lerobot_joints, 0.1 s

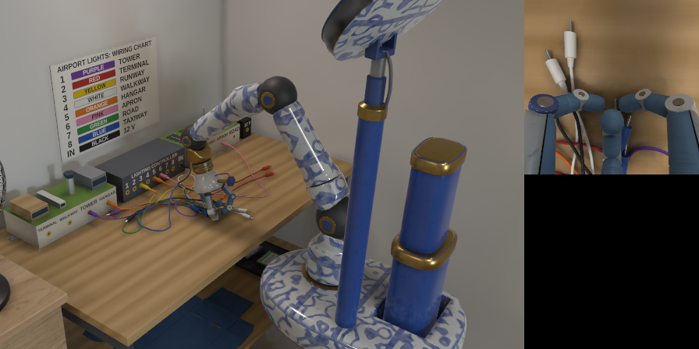R joints 2 30 3 101 -5 67 -57, 449 -11 2, -31 -6 -95, 46 86 -20, 21, tips 0 -17 133, 16 9 132, 17 -10 95. Torso joints 393. Base. Camera -513 1217 960, 49 -74 -46, -82 -57 4
{"j1.pos": 1.7, "j2.pos": 30.0, "j3.pos": 2.8, "j4.pos": 101.3, "j5.pos": -4.7, "j6.pos": 67.0, "j7.pos": -56.9, "grip.pos": 15, "thumb_x.pos": 0.0, "thumb_y.pos": -17.5, "thumb_z.pos": 132.7, "index_x.pos": 15.5, "index_y.pos": 9.2, "index_z.pos": 132.2, "middle_x.pos": 17.5, "middle_y.pos": -9.8, "middle_z.pos": 95.2, "t1.pos": 392.7, "forward.pos": 0.0, "left.pos": 0.0, "turn_left.pos": 0.0}

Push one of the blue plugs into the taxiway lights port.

{"j1.pos": 1.7, "j2.pos": 30.2, "j3.pos": 2.8, "j4.pos": 101.4, "j5.pos": -4.7, "j6.pos": 66.7, "j7.pos": -56.9, "grip.pos": 15, "thumb_x.pos": 0.0, "thumb_y.pos": -17.1, "thumb_z.pos": 132.7, "index_x.pos": 15.8, "index_y.pos": 9.6, "index_z.pos": 132.3, "middle_x.pos": 17.6, "middle_y.pos": -9.8, "middle_z.pos": 94.9, "t1.pos": 392.7, "forward.pos": 0.1, "left.pos": 0.0, "turn_left.pos": 0.0}
